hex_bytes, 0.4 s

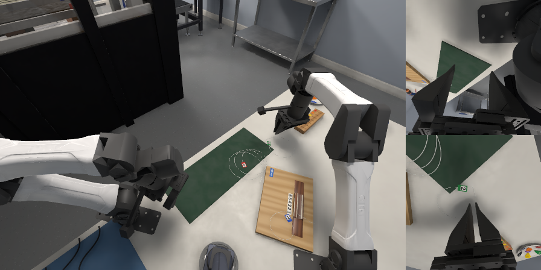R 293 593 523, -1 100 2, -22 -2 97, 10. L -120 562 233, 24 93 27, -84 6 54, 75. Camera 642, 0 76 65, 100 0 0

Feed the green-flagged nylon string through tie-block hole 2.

7C58648A281E7F687ADDD800800800800800800000
